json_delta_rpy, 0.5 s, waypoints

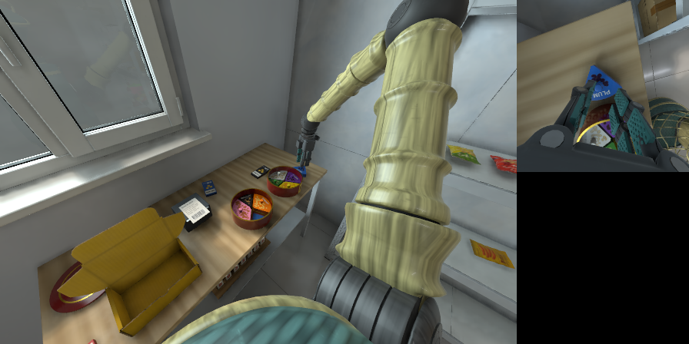R 581 -730 91, 0 0 -100, -91 42 0, 35. Base. Camera 118 -54 637, 62 -48 -62, -62 -79 0

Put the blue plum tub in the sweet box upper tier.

{"arm": {"position": {"x": 8.4, "y": -10.0, "z": 0.2}, "rotation": {"roll": -0.3, "pitch": -0.3, "yaw": 17.0}}, "base": {"forward": 0.2, "left": 0.0, "turn_left": 0.0}}
